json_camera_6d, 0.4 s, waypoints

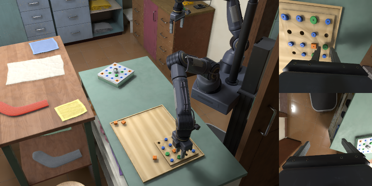R 259 -450 1876, 1 77 64, -67 47 -57, 110. L 205 304 1358, 0 77 64, 45 57 -69, 32. Base. Camera 1157, -1 -77 -64
{"right": {"position": [0.259, -0.450, 1.876], "rotation": [0.739, 0.424, -0.524, -0.674, 0.474, -0.566], "gripper": 0.110}, "left": {"position": [0.205, 0.304, 1.358], "rotation": [0.892, -0.291, 0.346, 0.452, 0.570, -0.686], "gripper": 0.032}, "base": [0.000, 0.000, 0.000]}

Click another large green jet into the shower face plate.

{"right": {"position": [0.259, -0.450, 1.876], "rotation": [0.739, 0.425, -0.523, -0.674, 0.473, -0.567], "gripper": 0.110}, "left": {"position": [0.206, 0.322, 1.374], "rotation": [0.896, -0.287, 0.340, 0.445, 0.572, -0.689], "gripper": 0.032}, "base": [0.000, 0.000, 0.000]}
